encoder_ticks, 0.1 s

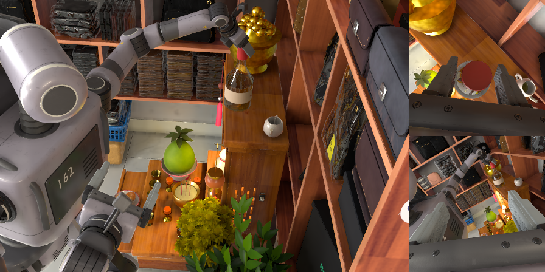R joints 61 34 -13 109 -54 76 -6, 358 -113 1265, -13 99 -7, 96 11 -26, 94. L joints 83 98 -63 77 -116 79 32, 343 776 1083, 33 53 -78, 83 -56 -3, 59. Torso joints 354. Camera 681 -650 1913, -24 72 -65, 94 35 4
2739,2429,1902,3289,1431,2909,1975,94,2997,3157,1336,2918,724,2941,2413,59,354

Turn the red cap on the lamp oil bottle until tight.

2739,2429,1902,3289,1431,2909,1975,94,2979,3095,1358,2903,594,3044,2621,59,354
